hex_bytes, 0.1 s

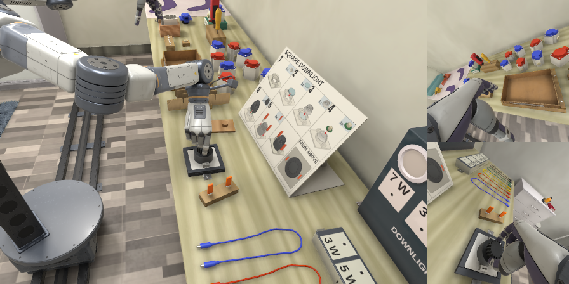R -3 599 649, 0 100 0, 7 0 -100, 23, tips 15 20 124, 15 72 125, 7 45 63, -11 43 56, -22 42 51. L -241 413 1192, 0 100 0, -68 0 -73, 96, tips 15 12 123, 21 -106 124, 4 -106 125, -13 -107 122, -28 -104 102. Base. Camera 1468, 3 67 75, 100 -4 0

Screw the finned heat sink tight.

8018007FA7FC7FF571B747FA7E9802802814802800800800800800800800800800800800800800800800000800800800800800800800800800800800800800800800800800800
